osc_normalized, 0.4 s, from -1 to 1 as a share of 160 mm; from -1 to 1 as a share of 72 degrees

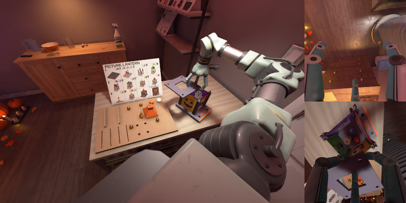R 330 -607 225, 0 1 -100, -43 90 1, 51, tips 0 -28 146, 31 19 146, -32 17 146. L 308 502 277, 0 0 -100, 0 -100 0, 142, tips 0 82 147, 71 -41 147, -71 -41 147. Base. Head -40 46. Camera 85 -53 646, 53 -45 -72, -65 -76 0

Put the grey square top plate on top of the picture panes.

[-0.224, -0.432, -0.114, -0.001, 0.000, 0.043, 0.49, 0.000, 0.000, 0.000, 0.000, 0.000, 0.000, 0.000, 0.000, 0.000, 0.000, 0.000, 0.000, 0.000, 0.000, 0.000, -1.00, 0.000, 0.000, 0.000, 0.000, 0.000, 0.000, 0.000, 0.000, 0.000, 0.000, 0.000, 0.000, 0.000, 0.000]
